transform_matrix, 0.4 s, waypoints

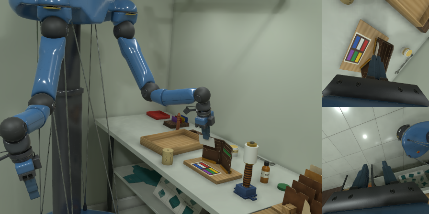R 461 -575 906, 8 23 -97, -88 47 4, 38. L 619 243 946, 1 33 -94, 0 94 33, 0. Base. Camera 1382 -1145 1464, -58 78 -24, 79 61 6
right matrix: -0.465 -0.882 0.076 0.461 -0.852 0.469 0.232 -0.575 -0.240 0.044 -0.970 0.906; gripper: 0.038
left matrix: -1.000 -0.002 0.005 0.619 0.000 0.943 0.333 0.243 -0.005 0.333 -0.943 0.946; gripper: 0.000
base: 0.000 0.000 0.000

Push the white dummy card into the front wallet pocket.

right matrix: -0.465 -0.882 0.077 0.461 -0.852 0.469 0.232 -0.574 -0.241 0.043 -0.970 0.907
left matrix: -1.000 -0.015 -0.003 0.626 -0.015 0.939 0.344 0.270 -0.002 0.344 -0.939 0.944
